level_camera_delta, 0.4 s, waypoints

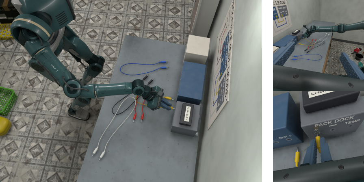R 149 1169 550, 74 64 -18, -24 0 -97, 10. L -85 860 1140, 4 22 -98, -98 20 0, 110. Base. Camera 2043, -1 88 48, 100 1 0

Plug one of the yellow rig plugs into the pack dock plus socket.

R505500499500500500490 L500500500500500500500 B500500500
